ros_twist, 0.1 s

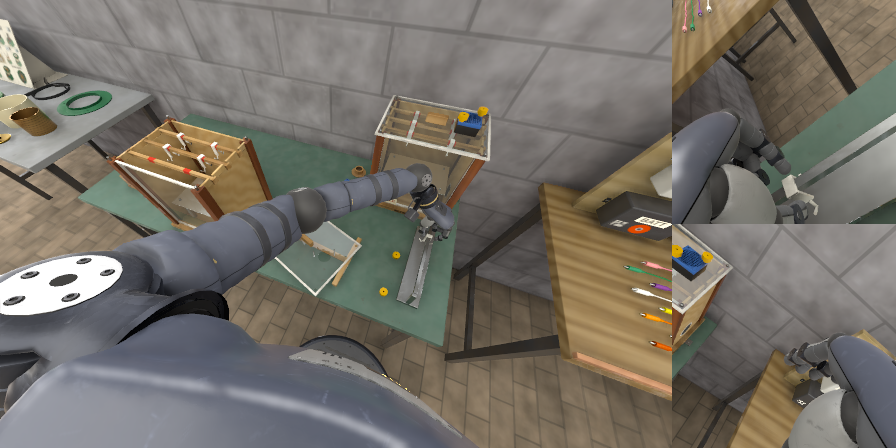R 496 -355 1274, 0 0 -100, 100 0 0, 96, tips 15 -12 123, 21 106 124, 4 106 125, -13 107 122, -28 104 102. L 558 -123 810, 0 0 -100, 6 100 0, 15, tips 15 -26 125, 15 -68 126, 6 -43 74, -10 -40 66, -22 -39 60. Base. Head 21 56. Camera 116 25 1418, 52 20 -83, 36 -93 0

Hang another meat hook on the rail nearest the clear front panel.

right_twist: {linear: {x: 0.000, y: 0.000, z: 0.000}, angular: {x: 0.00, y: 0.00, z: 0.00}}
right_gripper: {position: 0.096}
right_thumb: {thumb_x: 0.000, thumb_y: 0.000, thumb_z: 0.000}
right_index: {index_x: 0.000, index_y: 0.000, index_z: 0.000}
right_middle: {middle_x: 0.000, middle_y: 0.000, middle_z: 0.000}
right_ring: {ring_x: 0.000, ring_y: 0.000, ring_z: 0.000}
right_little: {little_x: 0.000, little_y: 0.000, little_z: 0.000}
left_twist: {linear: {x: 0.000, y: 0.000, z: 0.000}, angular: {x: 0.00, y: 0.00, z: 0.00}}
left_gripper: {position: 0.007}
left_thumb: {thumb_x: 0.000, thumb_y: -0.025, thumb_z: 0.000}
left_index: {index_x: 0.000, index_y: 0.012, index_z: 0.000}
left_middle: {middle_x: 0.000, middle_y: 0.000, middle_z: 0.000}
left_ring: {ring_x: 0.000, ring_y: 0.000, ring_z: 0.000}
left_little: {little_x: 0.000, little_y: 0.000, little_z: 0.000}
cmd_vel: {linear: {x: 0.000, y: 0.000}, angular: {z: 0.00}}
head: {pan: 0.00, tilt: 0.00}
